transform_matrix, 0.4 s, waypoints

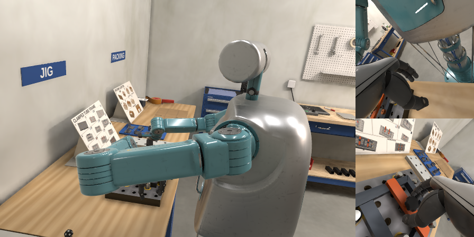R 540 -362 98, 0 0 -100, 55 -84 0, 49, tips 15 17 124, 24 79 126, 7 81 126. L 319 62 163, 0 -1 -100, 55 83 0, 54, tips 16 -12 125, 24 -80 125, 6 -81 125. Base. Camera -39 835 733, 33 -89 -30, -92 -37 10
right matrix: 0.836 0.549 0.000 0.540 0.549 -0.836 -0.004 -0.362 -0.002 0.003 -1.000 0.098; gripper: 0.049; thumb: 0.015 0.017 0.124; index: 0.024 0.079 0.126; middle: 0.007 0.081 0.126
left matrix: -0.833 0.553 0.001 0.319 0.553 0.833 -0.006 0.062 -0.004 -0.005 -1.000 0.163; gripper: 0.054; thumb: 0.016 -0.012 0.125; index: 0.024 -0.080 0.125; middle: 0.006 -0.081 0.125
base: 0.000 0.000 0.000

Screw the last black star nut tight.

right matrix: 0.691 0.723 0.000 0.540 0.723 -0.691 -0.001 -0.391 -0.001 0.000 -1.000 0.098; gripper: 0.045; thumb: 0.015 0.016 0.124; index: 0.024 0.077 0.125; middle: 0.006 0.077 0.125
left matrix: -0.833 0.553 0.001 0.319 0.553 0.833 -0.006 0.062 -0.004 -0.004 -1.000 0.163; index: 0.024 -0.081 0.125
